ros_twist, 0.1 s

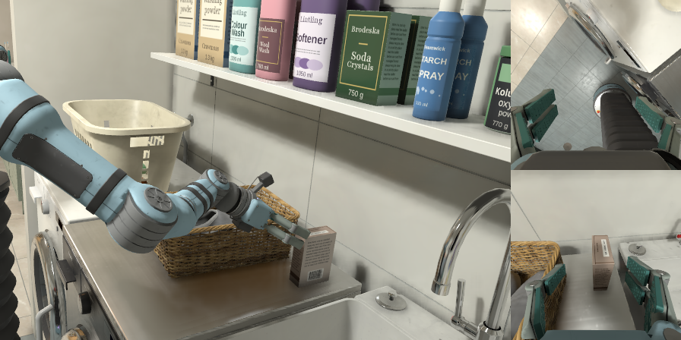R 432 -640 143, 55 -67 -50, -78 -63 -2, 96. L 552 212 209, 0 0 -100, 0 -100 0, 120. Camera -548 -740 580, 94 18 -30, 21 -97 8

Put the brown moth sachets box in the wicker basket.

right_twist: {linear: {x: -0.001, y: -0.048, z: -0.096}, angular: {x: -0.04, y: 0.01, z: 0.04}}
right_gripper: {position: 0.096}
left_twist: {linear: {x: 0.000, y: 0.000, z: 0.000}, angular: {x: 0.00, y: 0.00, z: 0.00}}
left_gripper: {position: 0.120}
